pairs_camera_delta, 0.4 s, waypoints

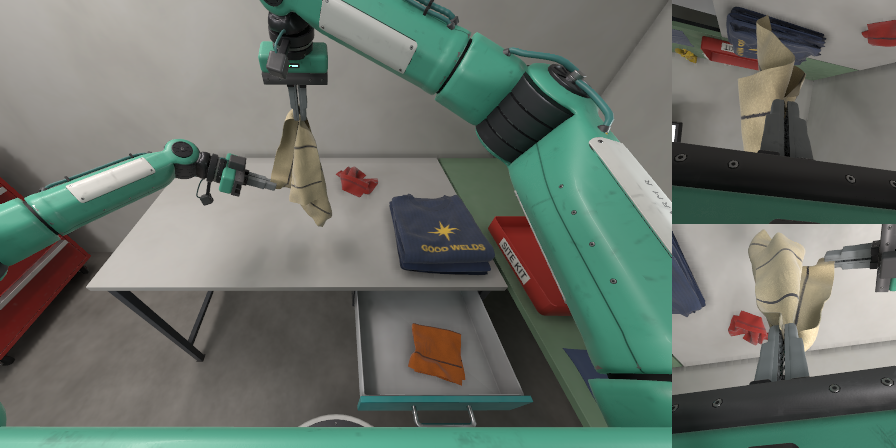R -74 -229 507, -4 48 88, -100 3 -6, 3. L -174 -105 662, 87 21 45, -19 -70 69, 2. Base. Head 0 45. Camera 1469, 0 -70 -71

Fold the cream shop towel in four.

R: position x=-3 y=+11 z=+5 rotation rx=+3.5 ry=-5.1 rz=-1.3 grip=+3 | L: position x=-28 y=-25 z=-19 rotation rx=-1.0 ry=-6.2 rz=+13.2 grip=-1 | base forward=+0 left=+0 turn_left=+0.0 | head pan=+0.0 tilt=+0.1
